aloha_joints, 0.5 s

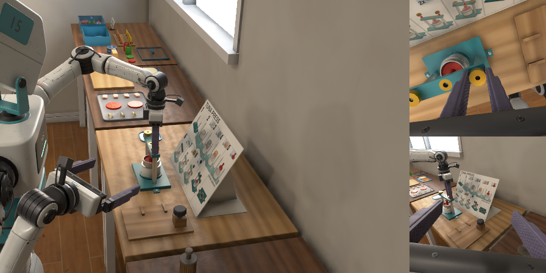R joints -1 55 53 133 -59 77 -2, 346 -249 1255, 56 80 -23, 77 -60 -21, 128. L joints 117 51 -116 92 -74 85 33, 491 306 1028, 0 0 -100, -7 -100 0, 29. Torso joints 394. Base. Camera 368 -1322 1926, 16 87 -46, 99 -15 6
[2.039, 0.889, -2.018, 1.611, -1.285, 1.491, 0.573, 0.23, -0.009, 0.966, 0.928, 2.325, -1.026, 1.335, -0.027, 1.00, 0.394, 0.000, 0.000, 0.000]

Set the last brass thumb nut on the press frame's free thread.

[1.976, 0.906, -1.933, 1.615, -1.328, 1.525, -0.536, 0.00, -0.009, 0.966, 0.927, 2.325, -1.027, 1.334, -0.028, 1.00, 0.394, 0.000, 0.000, 0.000]
